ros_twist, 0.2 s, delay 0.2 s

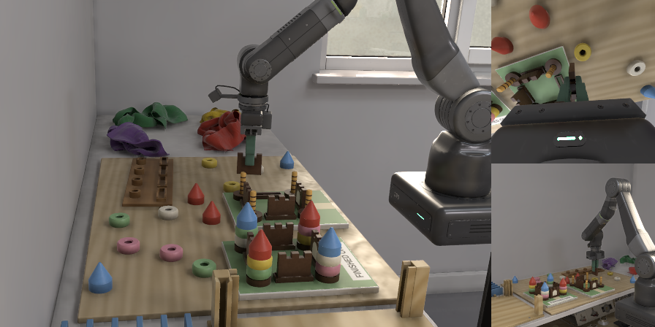R 532 -107 924, 0 -1 -100, -21 -98 0, 10. Base. Camera 796 1190 1339, -18 -93 -31, -98 18 4

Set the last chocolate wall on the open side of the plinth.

twist: {linear: {x: -0.065, y: 0.085, z: -0.039}, angular: {x: 0.03, y: 0.01, z: 0.29}}
gripper: {position: 0.009}
cmd_vel: {linear: {x: 0.000, y: 0.000}, angular: {z: 0.00}}
